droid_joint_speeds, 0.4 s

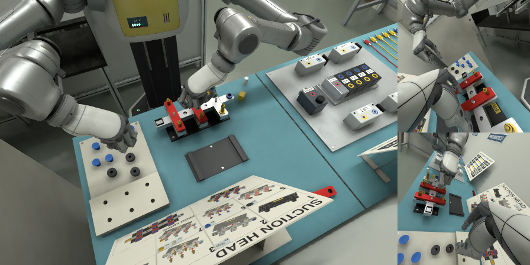R joints 66 61 -44 115 96 -70 -4, 607 -145 153, 0 0 -100, 34 94 0, 18, tips 15 27 134, 17 75 135, 7 47 80, -11 44 71. L joints 54 53 -37 135 83 -77 9, 498 85 103, 0 1 -100, -24 97 1, 28, tips 15 -21 122, 17 -81 123, 7 -48 74, -11 -45 65. Torso joints 629. Base. Camera 911 -21 642, -50 13 -86, 25 97 0

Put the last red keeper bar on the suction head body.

[0.00, 0.00, 0.00, 0.00, 0.00, 0.00, 0.00, 0.82, 0.000, 0.000, 0.000, 0.000, 0.000, 0.000, 0.000, 0.000, 0.000, 0.000, 0.000, 0.000, -0.02, 0.15, 0.07, -0.29, -0.18, 0.01, 0.21, 0.72, 0.000, 0.000, 0.000, 0.002, 0.000, 0.002, 0.000, 0.004, 0.011, 0.000, 0.004, 0.010, 0.000, 0.000, 0.000, 0.000]
